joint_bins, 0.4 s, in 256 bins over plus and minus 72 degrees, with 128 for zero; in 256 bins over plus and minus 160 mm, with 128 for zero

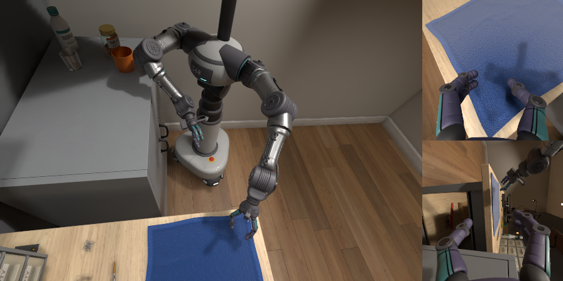R joints 103 -5 52 102 -23 47 -42, 332 176 854, 49 85 -17, 9 15 98, 52, tips 0 -33 96, 8 31 97, -8 31 97. L joints 118 47 18 54 -42 -22 77, 492 464 850, 67 20 -72, 12 -98 -16, 38, tips 0 25 96, 8 -24 97, -8 -24 97. Torso joints 207. Camera 676 415 1480, -50 -28 -82, -61 79 10

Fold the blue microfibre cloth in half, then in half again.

128 128 128 128 128 128 128 160 128 128 128 128 128 128 128 128 128 128 129 126 131 127 131 128 117 128 128 128 128 128 128 128 128 128 128
